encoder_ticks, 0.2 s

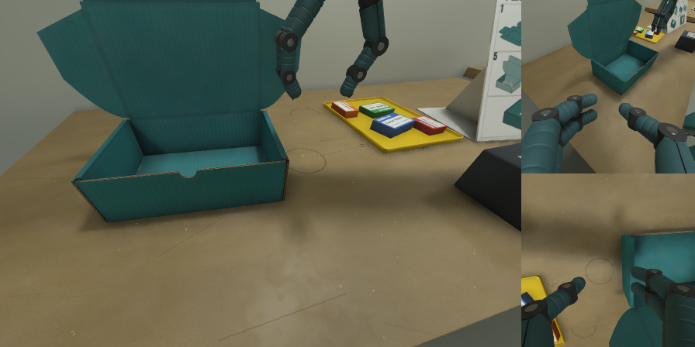R joints 72 74 -54 121 92 -88 -10, 395 -229 158, 1 8 -100, 30 95 8, 60, tips 0 -39 145, 12 38 147, -12 38 147. L joints 41 101 -45 121 144 -31 23, 418 242 192, 34 -74 -58, -91 -42 0, 27, tips 0 23 145, 12 -22 146, -12 -22 146. Torso joints 474. Base. Head -26 40. Camera 184 -38 235, 69 -34 -64, -44 -90 0
2869,2891,1431,3424,3099,1042,1934,60,0,-39,145,12,38,147,-12,38,147,2511,3192,1538,3421,3691,1697,2311,27,0,23,145,12,-22,146,-12,-22,146,474,0,0,2048,1751,2504

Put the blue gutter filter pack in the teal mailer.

2792,2972,1434,3379,3078,1096,1981,73,0,-46,145,12,45,147,-12,45,147,2511,3192,1537,3421,3690,1697,2312,28,0,23,146,12,-22,147,-12,-22,147,474,0,0,2048,1752,2504
